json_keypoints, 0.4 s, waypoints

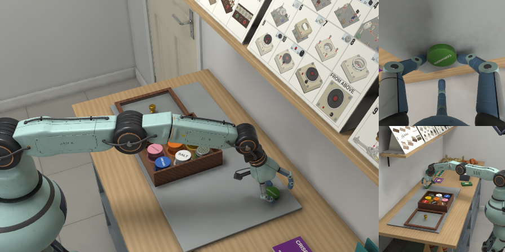R 767 -294 897, 40 -17 -90, 77 60 23, 70, tips 0 -43 146, 37 22 146, -37 21 146. Base. Camera 123 -1206 2052, 28 73 -62, 92 -39 -5
{"arm": {"points": [718.9, -272.9, 1004.7, 732.5, -320.8, 886.6, 801.5, -266.9, 906.9], "thumb": [0.0, -42.6, 146.5], "index": [37.3, 21.5, 146.2], "middle": [-37.4, 21.4, 146.5]}, "base": [0.0, 0.0, 0.000]}

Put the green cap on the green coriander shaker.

{"arm": {"points": [718.8, -273.0, 1003.9, 740.1, -314.8, 887.9, 794.1, -272.6, 904.0], "thumb": [0.0, -34.7, 146.7], "index": [29.2, 17.0, 147.7], "middle": [-37.6, 21.8, 146.3]}, "base": [0.0, 0.1, 0.000]}
